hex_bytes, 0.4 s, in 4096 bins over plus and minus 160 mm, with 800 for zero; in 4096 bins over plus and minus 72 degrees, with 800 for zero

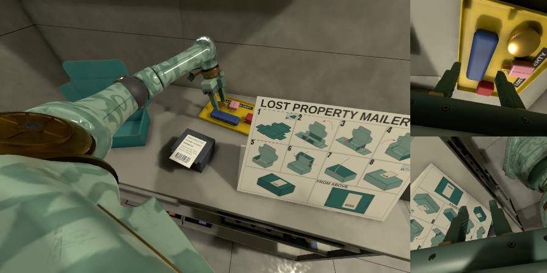R 424 258 -13, -29 93 24, -61 1 -79, 35. L 61 425 540, 30 94 -16, 47 0 88, 57. Base. Head 45 50. Camera 513, 0 77 64, 100 0 0

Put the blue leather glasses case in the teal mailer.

800800800800800800AE480E839AAF8008008007AA800800800800800
